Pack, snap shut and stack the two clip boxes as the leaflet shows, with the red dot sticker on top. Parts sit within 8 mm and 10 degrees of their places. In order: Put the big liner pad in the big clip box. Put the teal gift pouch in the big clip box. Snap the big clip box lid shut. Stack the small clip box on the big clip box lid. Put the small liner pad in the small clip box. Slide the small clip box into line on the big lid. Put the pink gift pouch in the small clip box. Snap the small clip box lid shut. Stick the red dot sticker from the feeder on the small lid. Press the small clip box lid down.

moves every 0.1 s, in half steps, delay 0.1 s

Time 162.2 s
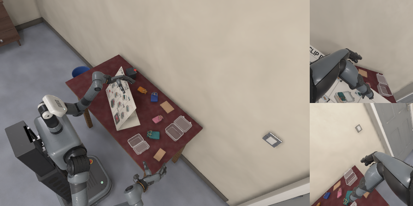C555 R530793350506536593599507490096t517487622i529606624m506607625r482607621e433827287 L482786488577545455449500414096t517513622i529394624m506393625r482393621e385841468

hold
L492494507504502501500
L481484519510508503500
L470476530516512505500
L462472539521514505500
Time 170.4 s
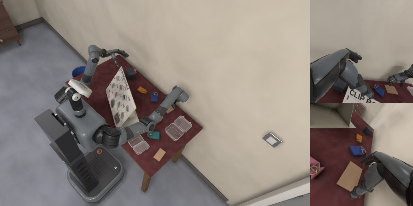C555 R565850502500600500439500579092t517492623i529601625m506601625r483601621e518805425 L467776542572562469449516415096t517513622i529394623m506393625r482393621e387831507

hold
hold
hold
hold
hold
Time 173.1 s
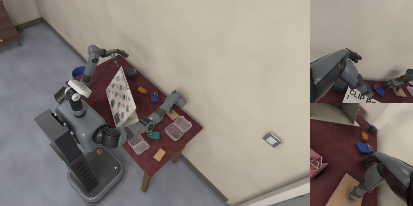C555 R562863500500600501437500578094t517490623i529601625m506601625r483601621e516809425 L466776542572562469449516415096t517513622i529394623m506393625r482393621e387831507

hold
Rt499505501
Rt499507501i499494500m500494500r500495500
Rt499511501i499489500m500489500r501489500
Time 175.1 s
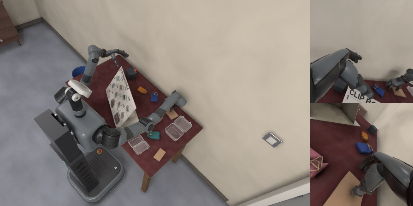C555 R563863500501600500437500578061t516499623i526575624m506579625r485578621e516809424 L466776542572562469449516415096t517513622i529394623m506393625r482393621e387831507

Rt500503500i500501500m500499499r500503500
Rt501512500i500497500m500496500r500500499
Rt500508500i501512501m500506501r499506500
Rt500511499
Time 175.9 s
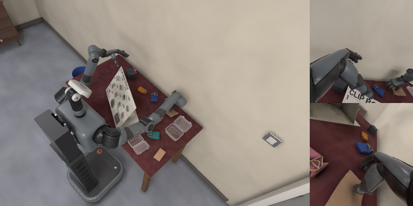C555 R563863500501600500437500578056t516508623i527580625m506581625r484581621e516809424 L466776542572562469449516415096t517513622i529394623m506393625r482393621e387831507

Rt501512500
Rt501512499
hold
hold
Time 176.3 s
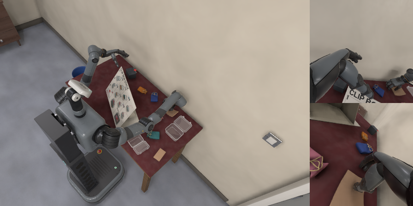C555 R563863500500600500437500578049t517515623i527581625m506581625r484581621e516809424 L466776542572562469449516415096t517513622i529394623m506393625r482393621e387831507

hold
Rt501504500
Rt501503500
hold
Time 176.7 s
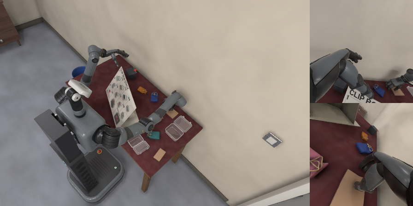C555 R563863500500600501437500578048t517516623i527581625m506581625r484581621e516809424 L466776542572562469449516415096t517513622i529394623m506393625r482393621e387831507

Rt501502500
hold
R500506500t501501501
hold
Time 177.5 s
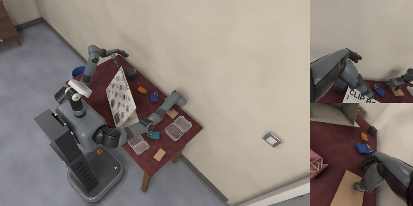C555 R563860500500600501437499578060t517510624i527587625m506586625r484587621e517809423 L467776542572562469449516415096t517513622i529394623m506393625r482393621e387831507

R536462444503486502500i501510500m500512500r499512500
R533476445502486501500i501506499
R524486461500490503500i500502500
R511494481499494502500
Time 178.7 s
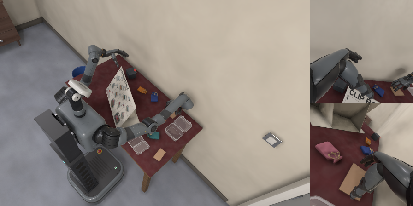C555 R570858488499600501428498569092t517492623i528601625m506601625r483601621e521805421 L467776542572562469449516415096t517513622i529394623m506393625r482393621e387831507

R498518499
hold
hold
hold
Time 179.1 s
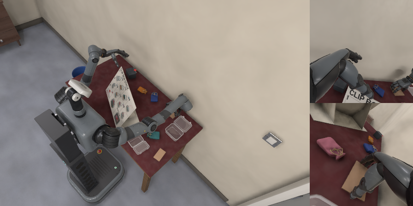C555 R570861488499600501427499568092t517492623i528601625m506601625r483601621e521804422 L467776542572562469449516415096t517513622i529394623m506393625r482393621e387831507

L500500500
R500502500
R500506500
R500508500
R500508500
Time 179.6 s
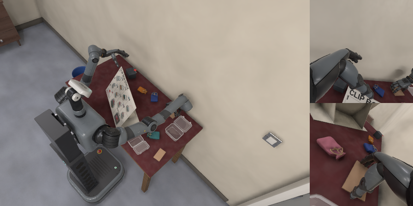C555 R570862488499600501427499568092t517492623i528601625m506601625r483601621e521803422 L467776542572562469449516415096t517513622i529394623m506393625r482393621e387831507

R500508500
R500508500
R500510500
R500510500
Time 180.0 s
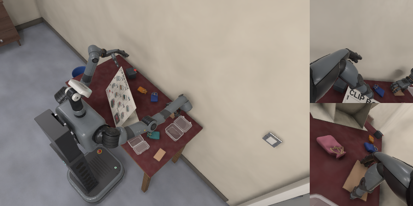C555 R570863488499600501427498568093t517492623i529601625m506601625r483601621e521802423 L466776542572562469449516415096t517513622i529394623m506393625r482393621e387831507

R500510500t500501501
R500510500500500500500
Ri500499500
Rr500499500
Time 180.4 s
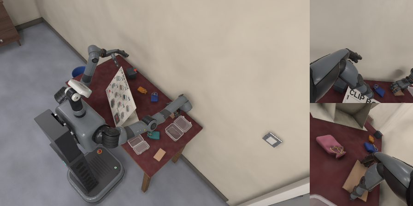C555 R570863488499600502427498568094t517490623i529601625m506601625r483601621e521802423 L466776542572562469449516415096t517513622i529394623m506393625r482393621e387831507

Rt500508502i500496501m500498500r500495500
Rt500518503i499490502m500495500r501494500
Rt501528503i499484502m500491500
R501510498t501529503i499484502m500491500r500497500
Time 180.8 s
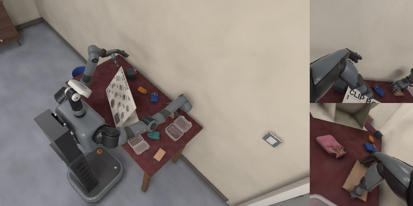C555 R570863488499600502427498568085t516496624i528597626m506599625r483596621e521802423 L466776542572562469449516415096t517513622i529394623m506393625r482393621e387831507

R500510497t501524501i499487501m500493500r500497500
Rt501517499i499490500m500495500r500497500
Rt501510498m500496500r500497500
Rt501508498i500493499m500496500r500497500
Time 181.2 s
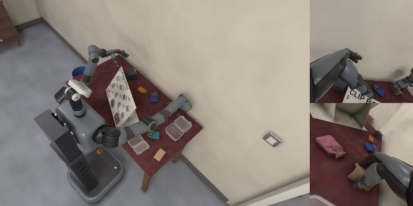C555 R570863488499600501427498568049t517521626i527584627m506590625r483592621e521802423 L466776542572562469449516415096t517513622i529394623m506393625r482393621e387831507

Rt501512496i499483497m500488499r500495500
Rt501510496m500484499r501490500
Rt500505497m500485499r501486500
Rt500498500r501484500 L503500500
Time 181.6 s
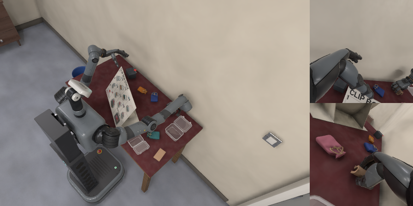C555 R570864488499600501427498568023t518532622i526570624m506575624r484581621e521803423 L466776542572562469449516415096t517513622i529394623m506393625r482393621e387831507

R502502497i500498500m500495500r501485499
Rt499495501
Rr501494500
Rt499495501r500497500
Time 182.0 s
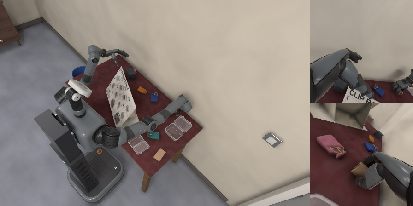C555 R570863488499600501427498568023t518530622i525568624m506570624r486566621e521802423 L467776542572562469449516415096t517513622i529394623m506393625r482393621e387831507

R500502500i500501500 L500500500
Rt499496501r500499500
R500492500t500496501i500501501r500499500
R501470498
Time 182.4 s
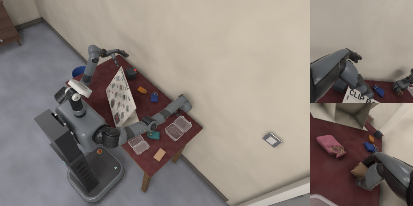C555 R570863488499600501427498568027t517526623i526569624m506570624r486565621e521803422 L467776542572562469449516415096t517513622i529394623m506393625r482393621e387831507

R502450491500498500500t500498501
R500440480i500499500m500499501r500499500
R497440460499496502500
R495442439498494506500t500501500i500499500r500499500
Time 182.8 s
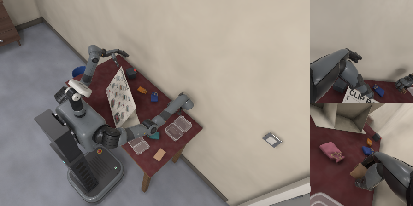C555 R570851483499600501426499567028t517524624i526569625m506569625r486564621e522809417 L467776542572562469449516415096t517513622i529394623m506393625r482393621e387831507

R495448422497492508500i500499500m500498500r500499500e514526448
R500456413494492508500i500499500e523514432
R500466408491494508500t500501500i500499500r500499500e529504424
R504476406488494509500i500499500r500499500e530488418
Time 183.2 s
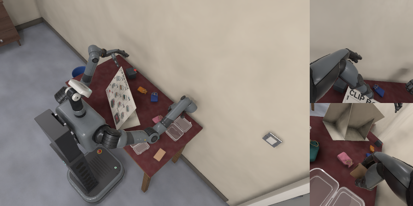C555 R570841465494600497423498563026t517524624i525568625m506567625r486563621e526813402 L467776542572562469449516415096t517513622i529394623m506393625r482393621e387831507

R507486406490494507500t500502500i500499500r500499500e531478411
R511496404491496506500i500499500m500499500r500499500e524476406
R510508406497502500500i500499500r500499500e515482395
R508518414508508493500i500499500r500498500e499490380
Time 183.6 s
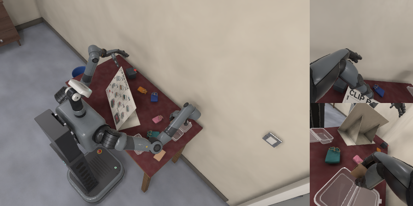C555 R572840445492599491422499562024t517526624i525567625m506567625r486562621e531809381 L467776542572562469449516415096t517513622i529394623m506393625r482393621e387831507

R503520432513510489500t500501500i500498500m500499500e489498393
R500512460514508491500e485504427 L498500499
R499508482509506494500
Rt500502500m500499500r500499500
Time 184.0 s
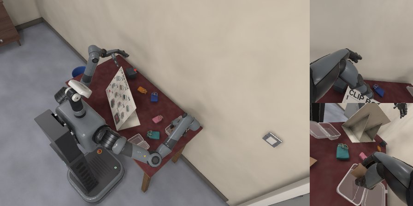C555 R572843435499600500426499567022t517527624i525565625m506566625r486560621e529809364 L467776542572562469449516415096t517513622i529394623m506393625r482393621e387831507

R500502500500500500500
Ri500499500m500499500
Rm500499500r500499500
Rt500501500i500498500m500499500
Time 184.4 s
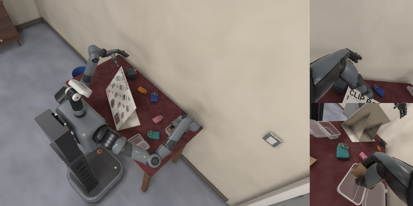C555 R572843435499600500426499567020t517528624i525565625m506564625r486559621e529809364 L467776542572562469449516415096t517513622i529394623m506393625r482393621e387831507

Rm500499500r500499500
Rt500502500m500499500r500499500
Rm500499500r500498500
Ri500499500m500499500
Rm500499500
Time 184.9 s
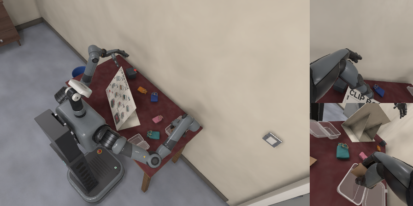C555 R572843435499600500426499567017t517529624i525563625m506563625r486558621e529809364 L467776542572562469449516415096t517513622i529394623m506393625r482393621e387831507

Rt499501500i500498500m500499500r500499500
R500508503500498500500m500499500
R505528506500496500500t500502500m500499500r500499500
R507546508500494500500m500499500r500499500
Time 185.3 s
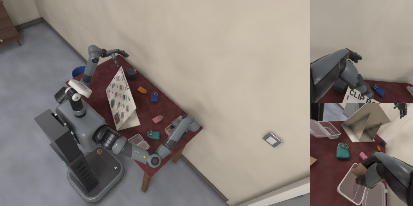C555 R572844435499600500425499566015t517530624i525562625m506562625r487557621e529810364 L467776542572562469449516415096t517513622i529394623m506393625r482393621e387831507

R504552505i500499500m500499500r500499500
R502550501t500502500i500498500m500498500r500498500
R500546500
R500534500
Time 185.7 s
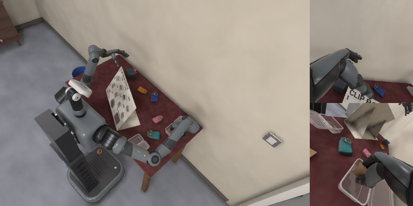C555 R573856436499600500423499564012t517532624i525560625m506560625r487555621e527813368 L467776542572562469449516415096t517513622i529394623m506393625r482393621e387831507

R500516500t500502499i500498499m500499500r500499500
Rm500499500r500499500
hold
hold
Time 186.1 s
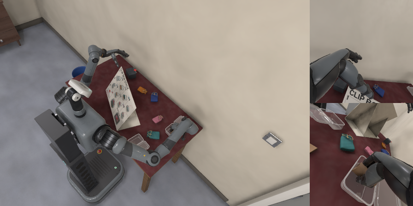C555 R573859436499600500423499564008t517534623i525558624m506559625r487554621e527814368 L467776542572562469449516415096t517513622i529394623m506393625r482393621e387831507

R500500500
hold
Rt500497501i500504501m500503501r500504501
Rt499485502i501515502m500515502r499517502
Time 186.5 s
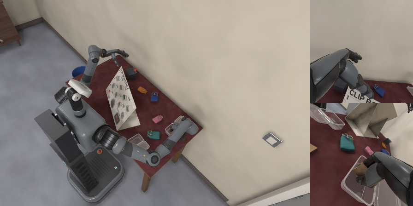C555 R573859436499600500423499564008t517534623i525559624m506559625r487554621e527814368 L467776542572562469449516415096t517513622i529394623m506393625r482393621e387831507

Rt500474501i502525501m500524501r498528501
Rt500475499i502522500m500525499r497528499
Ri502516498
Ri501508499m500508499r499509498
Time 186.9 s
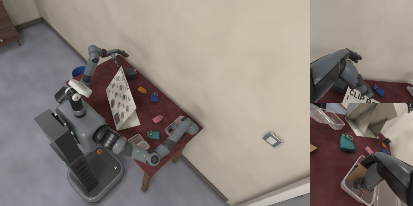C555 R573859436499600500423499564059t517508624i527584626m506585625r484584622e527814368 L467776542572562469449516415096t517513622i529394623m506393625r482393621e387831507

hold
hold
Rr500501500
hold
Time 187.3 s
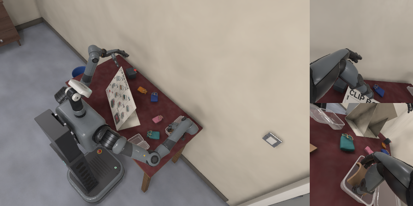C555 R573859436499600500423499564068t517504623i527590625m506589625r484589621e527814368 L467776542572562469449516415096t517513622i529394623m506393625r482393621e387831507

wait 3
Rt500499500
Rm500500499
hold
R500498500
R500494500t500499501m500501500
R500492500
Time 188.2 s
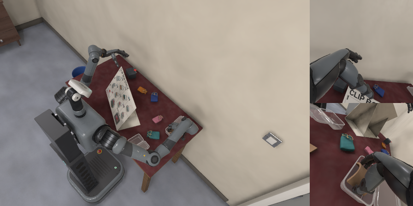C555 R573859436499600500423499564068t517504623i527590625m506589624r484590621e527814368 L467776542572562469449516415096t517513622i529394623m506393625r482393621e387831507

R500492500
R500490500i500499500r500498500
R500490500t500501499m500499500r501494500
R499490502t500499499m500500501r500501500
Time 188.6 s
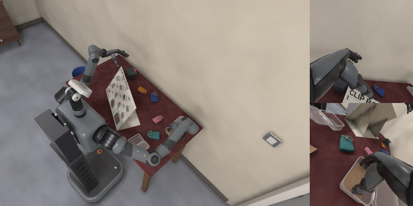C555 R573857436499600500423499564069t517503624i527589625m506589624r484588621e527813368 L467776542572562469449516415096t517513622i529394623m506393625r482393621e387831507

R498490499t500499500i500499500
R498490499t500501500i500501500r500503500
R500494500t500501500i500501500
R500486500
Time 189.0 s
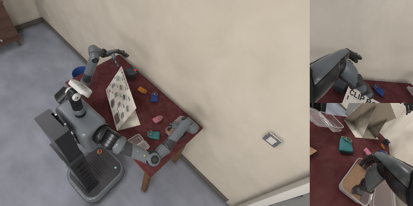C555 R573855436499600500423499564069t517504624i527589625m506589625r484589621e528813367 L467776542572562469449516415096t517513622i529394623m506393625r482393621e387831507

R500468500
R500452500
R498444499
R498450499
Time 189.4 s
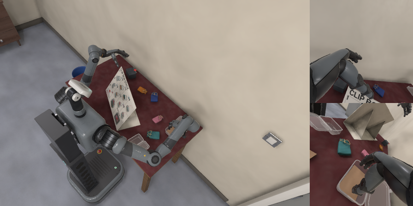C555 R573847436499600500423499564069t517504624i527589625m506589625r484589621e529810367 L467776542572562469449516415096t517513622i529394623m506393625r482393621e387831507

R500462500e508478493
R500478500e508480493
R500492500
hold
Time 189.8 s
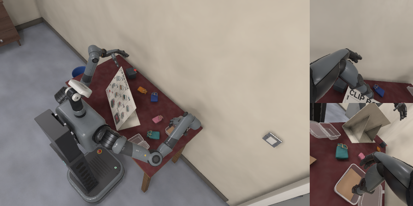C555 R573840436499600500423499564069t517504624i527589625m506589625r484589621e530807366 L467776542572562469449516415096t517513622i529394623m506393625r482393621e387831507

hold
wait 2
R500496500 L500496500
R500486500e498486499 L500486500e498486499
R500474500e498472499 L500474500e500472497
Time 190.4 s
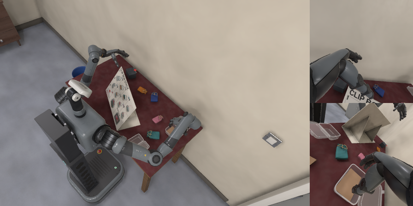C555 R573840436499600500423499564069t517504624i527589625m506589625r484589621e530805366 L467775542572562469449516415096t517513622i529394623m506393625r482393621e387830507

R498462499e498462499 L498462499e500462497
R498452499e501456498 L498452499e500454503
R500446500e501452498 L498444499e502450507
R500452500e500456500 L500452500e502454504
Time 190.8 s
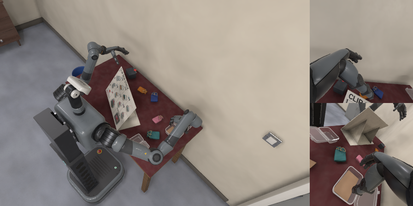C555 R573830436499600500424499564069t517504624i527589625m506589625r484589621e530796366 L467766542572562469449516415096t517513622i529394623m506393625r482393621e388820508

R500458500e500460500 L500458500e500458500
R500460500e500460500 L500462500e500460500
R500460500e500460500 L500460500e500460500
R500458500e500460500 L500458500e500460500
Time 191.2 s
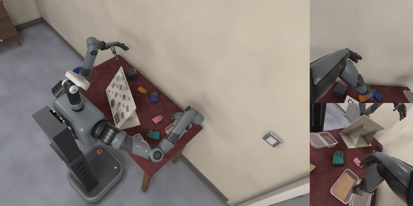C555 R573821436499600500423499564069t517504624i527589625m506589625r484589621e530787366 L467757542572562469449516415096t517513622i529394623m506393625r482393621e388811508

R500460500e500460500 L500460500e500460500
R500462500e498462499 L500462500e501462498
R500462500e498460499 L500462500e501460498
R498460499e498460499 L498460499e498460499
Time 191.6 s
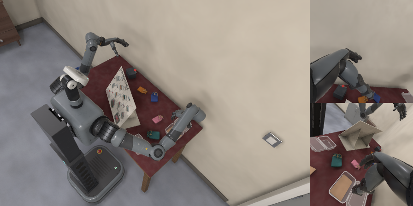C555 R573812436499600500424499564069t517504624i527589625m506589625r484589621e530778366 L467748542572562469449516415096t517513622i529394623m506393625r482393621e388803508

R498460499e498460499 L498460499e498460499
R500464500e500460500 L500464500e500462497
R500472500e498464499 L500472500e498468493
R500486500e498480499 L500486500e496482495
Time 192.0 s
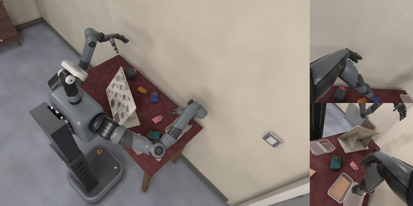C555 R573804436499600500423499564069t517504624i527589625m506589625r484589621e530770366 L467740542572562469449516415096t517513622i529394623m506393625r482393621e387795507

hold
hold
hold
hold
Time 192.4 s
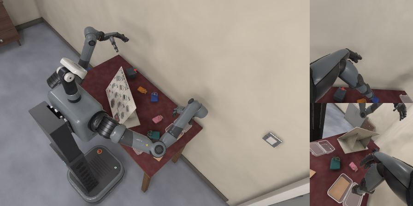C555 R573803436499600500423499564069t517504624i527589625m506589625r484589621e530769366 L467739542572562469449516415096t517513622i529394623m506393625r482393621e387794507

hold
Ri500501500
R500498500t500496500i500503501m500503500r501492499
Rt500491500i501510500m500509500r502472490
Rt500487499i501511500m500513500r503456468
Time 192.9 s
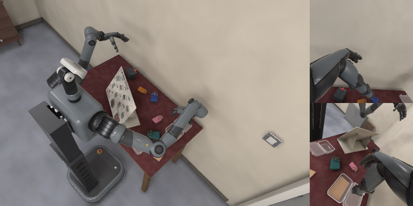C555 R573803436499600500423499564077t517500624i528594625m506593625r485577618e530769366 L467739542572562469449516415096t517513622i529394623m506393625r482393621e387794507

Rt501491499i501511498m500513499r502463453
Rt501494499m500509500r501481463
Rt500495499i500503499m500505500
Rt500497499r500499493
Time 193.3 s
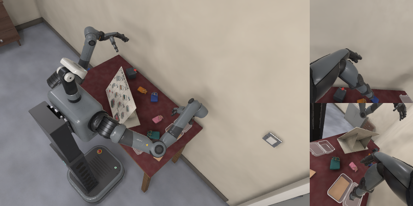C555 R573803436499600500423499564096t517488622i529603625m506607625r487540572e530769366 L467739542572562469449516415096t517513622i529394623m506393625r482393621e387794507

Rt500499500i500501500m500500499r500501495
R488512499500508500500t500506502i499493501m500494500
R472534497498520503500t500507502i499490501m500488500
R455556494495532506500t500509501i500495500
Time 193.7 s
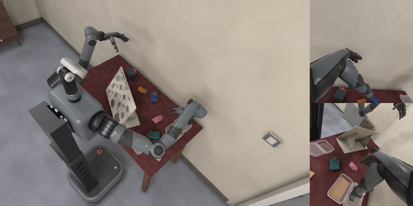C555 R570806436498600499428499570091t517492623i528597625m506601625r487541567e528771362 L467739542572562469449516415096t517513622i529394623m506393625r482393621e387794507

R439574492496544509500t500505501i500497500m500496500 L498498499
R427582491496550512500i500501500
R423584490498550513500t500501500i500498500m500499500r500500499
R421584489497548515500i500499500r500499500
